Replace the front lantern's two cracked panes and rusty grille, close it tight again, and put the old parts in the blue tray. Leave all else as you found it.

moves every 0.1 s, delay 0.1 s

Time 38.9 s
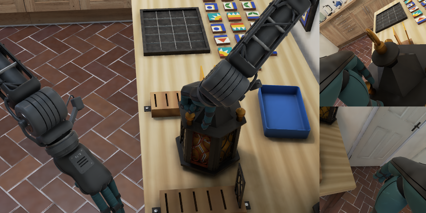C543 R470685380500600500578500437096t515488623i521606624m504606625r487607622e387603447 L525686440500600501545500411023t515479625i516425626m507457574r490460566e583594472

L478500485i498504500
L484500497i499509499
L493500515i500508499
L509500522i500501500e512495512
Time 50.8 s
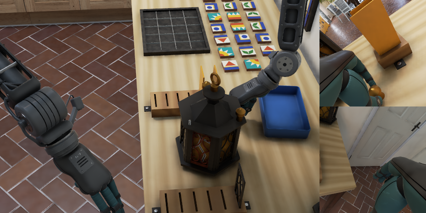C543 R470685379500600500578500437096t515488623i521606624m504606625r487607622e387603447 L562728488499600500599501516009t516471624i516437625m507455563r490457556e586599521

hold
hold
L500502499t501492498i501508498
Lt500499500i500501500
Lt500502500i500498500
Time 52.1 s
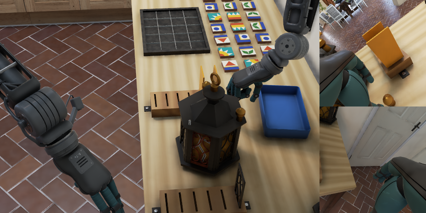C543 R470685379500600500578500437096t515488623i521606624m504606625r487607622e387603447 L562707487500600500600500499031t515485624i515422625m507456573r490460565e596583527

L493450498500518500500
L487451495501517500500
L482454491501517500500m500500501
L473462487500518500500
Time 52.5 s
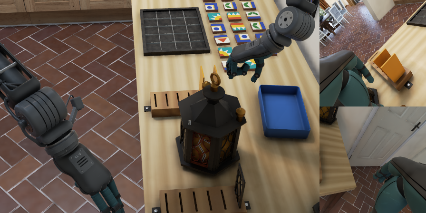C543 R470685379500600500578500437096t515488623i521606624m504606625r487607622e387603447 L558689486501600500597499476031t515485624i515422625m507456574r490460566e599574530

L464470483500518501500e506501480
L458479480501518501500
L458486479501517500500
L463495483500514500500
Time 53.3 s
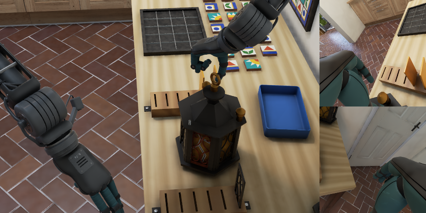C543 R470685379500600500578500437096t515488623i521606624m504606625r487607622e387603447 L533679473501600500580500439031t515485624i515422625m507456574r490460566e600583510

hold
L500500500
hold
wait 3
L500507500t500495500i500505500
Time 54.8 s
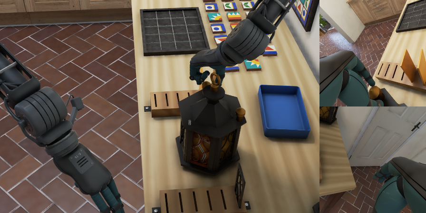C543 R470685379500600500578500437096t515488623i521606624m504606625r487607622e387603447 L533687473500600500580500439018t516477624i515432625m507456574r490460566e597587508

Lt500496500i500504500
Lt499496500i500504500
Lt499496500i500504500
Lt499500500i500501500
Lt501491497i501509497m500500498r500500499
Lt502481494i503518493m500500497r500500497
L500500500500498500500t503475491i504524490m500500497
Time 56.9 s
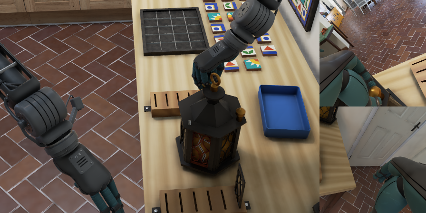C543 R470685379500600500578500437096t515488623i521606624m504606625r487607622e387603447 L533687473500600500595500532009t514471624i515437625m507456563r490458557e596580532

L500500501500502500500t500504500i500496500
L500500500500510500500t500507500i500493500m500500502r500501503
L500500499500519500500t501506500i500493500m499500506r500501505
L500499499500524500500r500501506
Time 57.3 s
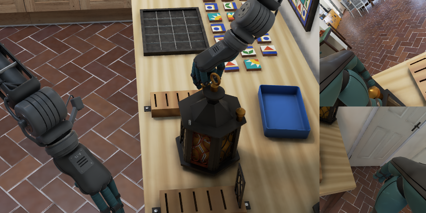C543 R470685379500600500578500437096t515488623i521606624m504606625r487607622e387603447 L533687473500600500598500522018t514477624i515431625m507456565r490459558e596581529

L500499500500524500500t501501500i500498500m499500506r500501506
L500500501497515499500m500500505
L500500501492505500500m500501504
L500500504488501501500m500500502r500500501e501492512
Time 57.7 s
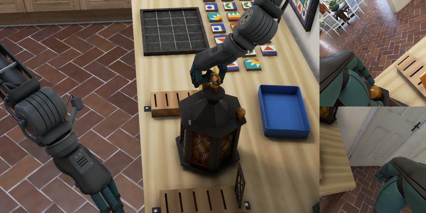C543 R470685379500600500578500437096t515488623i521606624m504606625r487607622e387603447 L533687473500600498600500495022t515479624i515427625m506456572r490460565e597582525

L501501503485500501500m500500501
L500500502484500501500
L499500504485500501500
L500501503487499501500
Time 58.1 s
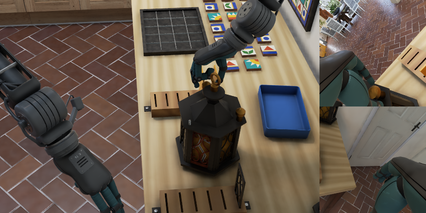C543 R470685379500600500578500437096t515488623i521606624m504606625r487607622e387603447 L533687473498597477600500494022t515479624i515427625m506457574r490460566e597579531

L501501502490499500500
L501501500494500500500
hold
hold
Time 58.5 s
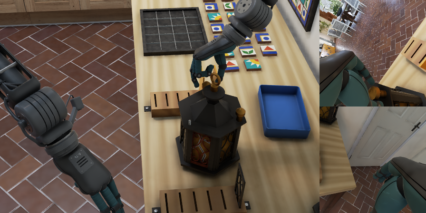C543 R470685379500600500578500437096t515488623i521606624m504606625r487607622e387603447 L533687474498593463600500495022t515479624i515427625m506457574r490460566e596577536

hold
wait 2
L501499507
L504499513
L512500511
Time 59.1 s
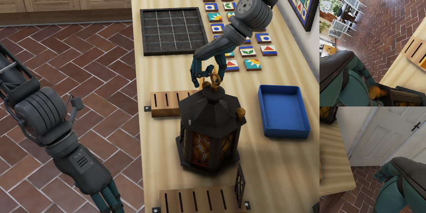C543 R470685379500600500578500437096t515488623i521606624m504606625r487607622e387603447 L533687475498593463600500495022t515479624i515427625m506457574r490460566e596576537

L518500502
L511500492
L499500484i500501500
L499500476
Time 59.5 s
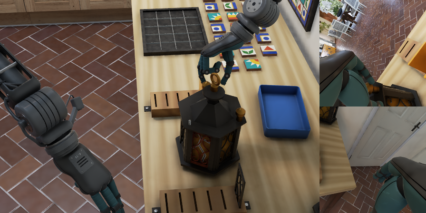C543 R470685379500600500578500437096t515488623i521606624m504606625r487607622e387603447 L538687477498593463600501495023t515479624i516426625m506457574r490460566e596574538

L503500472
L496500483i499508499
L484500501i500506499
L485500518i500502500
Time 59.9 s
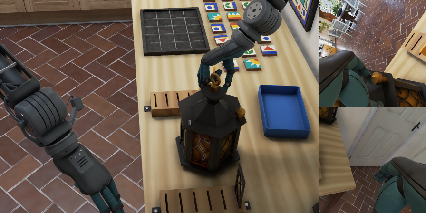C543 R470685379500600500578500437096t515488623i521606624m504606625r487607622e387603447 L537687469498593463600500495022t515479624i515427625m506457574r490460566e596578534

L499500527
L513499522i500499500
L518500507
L511500492e503498495
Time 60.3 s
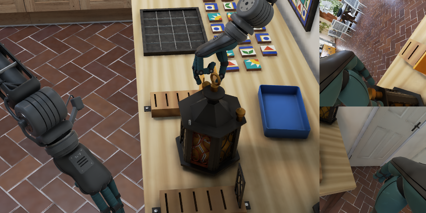C543 R470685379500600500578500437096t515488623i521606624m504606625r487607622e387603447 L536687478498593463600500495022t515479624i515428625m506457574r490460566e596574539

L499500484
L499500476
L502500472
L496500482i499507500
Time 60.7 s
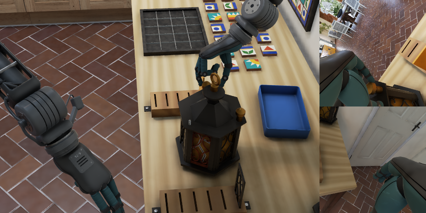C543 R469685380500600500578500437096t515488623i521606624m504606625r487607622e387603447 L537687473497593464600501494025t515479624i516422626m506457574r490460566e596576535

L485500501i500506500
L486500518i500502500
L499500527i499500500
L512500522i500499500
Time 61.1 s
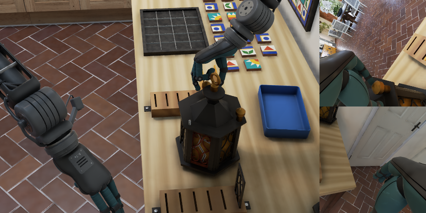C543 R469685379500600500578500437096t515488623i521606624m504606625r487607622e387603447 L533687472498593463600500495021t515479624i515428625m506457574r490460566e596577534

L518500507
L511500492
L499500484
L499500476i499502500
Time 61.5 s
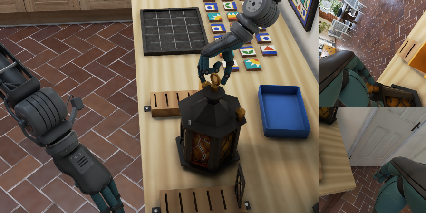C543 R470685380500600500578500437096t515488623i521606624m504606625r487607622e387603447 L538687477497593464600501494022t515479624i516427626m506457574r490460566e596575537

L503499472e504507484
L496499483i499508499e503505487
L484500501i500507499
L485501518i500502500
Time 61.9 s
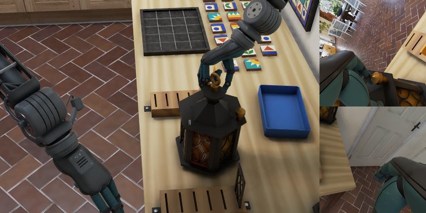C543 R470685379500600500578500437096t515488623i521606624m504606625r487607622e387603447 L537687469498593463600500495022t515479624i515427626m506457574r490460566e597577533

L499500527i500499500
L513499522
L519500507
L510501492
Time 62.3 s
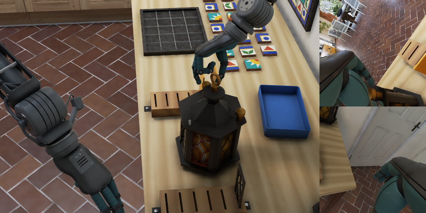C543 R470685379500600500578500437096t515488623i521606624m504606625r487607622e387603447 L535687477498593463600500495022t515479624i515428625m506457574r490460566e596574537

L499500484
L499499476
L503499472i499502500
L496500482i499507500
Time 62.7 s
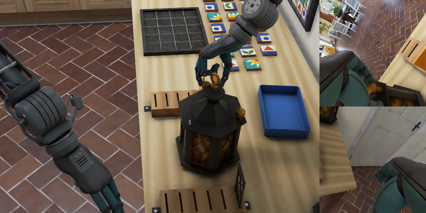C543 R469685379500600500578500437096t515488623i521606624m504606625r487607622e387603447 L537687471497593463600501494025t515479624i515421626m506457574r490460566e597576534

L484501501i500507500e501504493
L485500518i500501500
L500500526
L513500522
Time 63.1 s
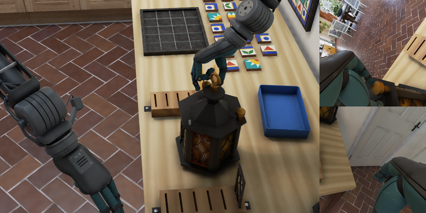C543 R470685379500600500578500437096t515488623i521606624m504606625r487607622e387603447 L533687473498593463600500495021t515479624i515429626m506457574r490460566e597575535

L518500508
L510500492
L499500483
L499499476
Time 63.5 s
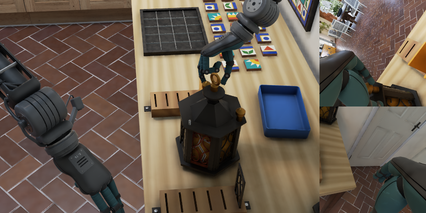C543 R470685380500600500578500437096t515488623i521606624m504606625r487607622e387603447 L537687477497593464600501494022t515479624i516427626m506457574r490460566e597574536

L503499472
L496500483i499507499
L484500501i500506499
L486500518i500502500
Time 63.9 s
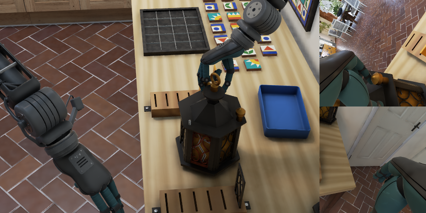C543 R470685379500600500578500437096t515488623i521606624m504606625r487607622e387603447 L537687469498593463600500495022t515479624i515427626m506457574r490460566e597577532

L499500527
L513500521i500499500
L518500507
L511500492e503498496
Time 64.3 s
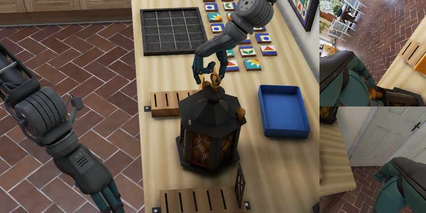C543 R470685379500600500578500437096t515488623i521606624m504606625r487607622e387603447 L535687477498593463600500495022t515479624i515428625m506457574r490460566e596574537

L499500484e504505487
L499500476i500502500e504507485
L503500472i499503500
L496500483i499508500
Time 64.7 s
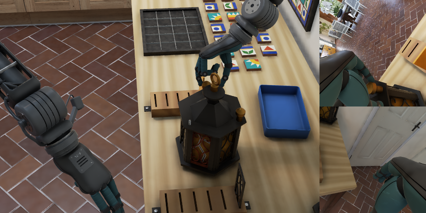C543 R469685379500600500578500437096t515488623i521606624m504606625r487607622e387603447 L537687471497593463600501494025t515479624i515421626m506457574r490460566e598576533

L484500501i500507499
L485500518i500502500
L499500527i500499500
L513500522
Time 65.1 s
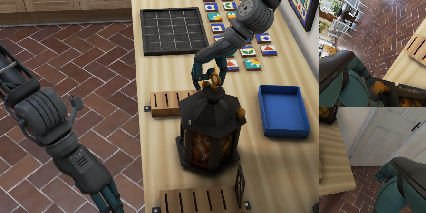C543 R469685379500600500578500437096t515488623i521606624m504606625r487607622e387603447 L533687473498593463600500495021t515479624i515429625m506457574r490460566e597575535

L518500508
L511500492
L499500484
L499500476
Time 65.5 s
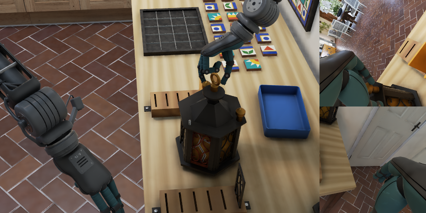C543 R470685380500600500578500437096t515488623i521606624m504606625r487607622e387603447 L538687477497593464600501495022t515479624i516427626m506457574r490460566e597574536

L503499472i498502500
L496499482i499508499e503505487
L483500500i500507499e501505491
L483501510i500502500e499502500
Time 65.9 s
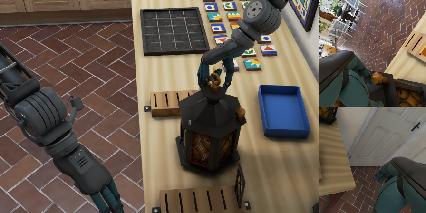C543 R470685379500600500578500437096t515488623i521606624m504606625r487607622e387603447 L537687469498593463600500495022t515479624i515427626m506457574r490460566e598576532

L493500514e499497507
L500500511i500499500
hold
hold
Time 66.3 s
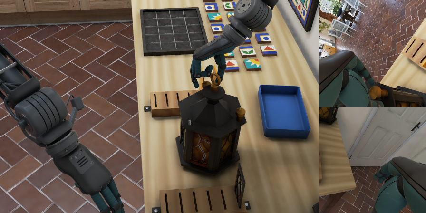C543 R470685379500600500578500437096t515488623i521606624m504606625r487607622e387603447 L533687473498593463600500495022t515479624i515428625m506457574r490460566e598576533

L500500500
hold
hold
L502500507
L506500513
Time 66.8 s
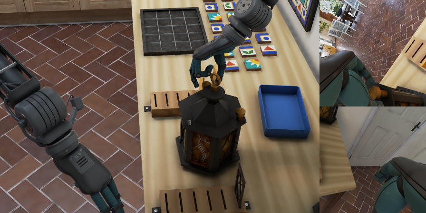C543 R470685379500600500578500437096t515488623i521606624m504606625r487607622e387603447 L533687473498593463600500495022t515479624i515428625m506457574r490460566e598576533

L514500511
L519500503
L511500493
L499500484
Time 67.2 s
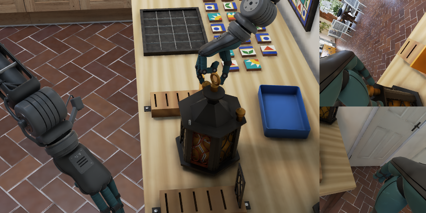C543 R470685379500600500578500437096t515488623i521606624m504606625r487607622e387603447 L538687477498593463600500495023t515479624i515426625m506457574r490460566e597573536

L499500476
L503499472i499502500
L496500482i499508500
L484500501i500507500
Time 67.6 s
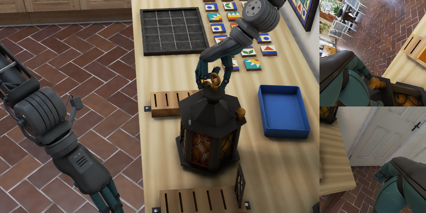C543 R470685379500600500578500437096t515488623i521606624m504606625r487607622e387603447 L538687469498593463600500495023t515479624i515425626m506457574r490460566e598576531

L485500518i500502500e500497504
L499500527
L514500521i500499500
L518500507
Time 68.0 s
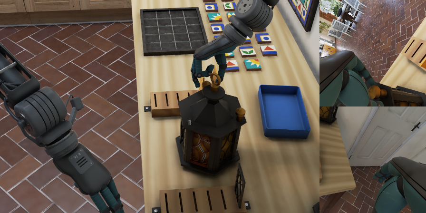C543 R470685379500600500578500437096t515488623i521606624m504606625r487607622e387603447 L534687477498593463600500495021t515479624i515429626m506457574r490460566e598574535

L510500492
L499500484
L499499476
L503499471
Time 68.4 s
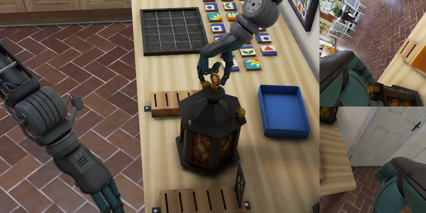C543 R470685380500600500578500437096t515488623i521606624m504606625r487607622e387603447 L537687475497593464600501494024t515479624i516424626m506457574r490460566e598575533

L496500482i499507499
L484500501i500507499
L486500519i500502499
L499500526
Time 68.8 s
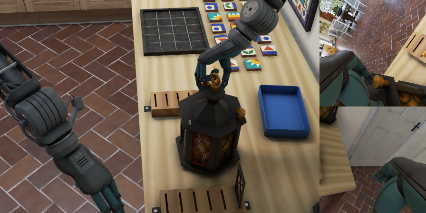C543 R470685379500600500578500437096t515488623i521606624m504606625r487607622e387603447 L533687470498593463600500495021t515479624i515429625m506457574r490460566e598576532

L513500522i500499500
L518500507e501491507
L511500492e503498495
L500500483
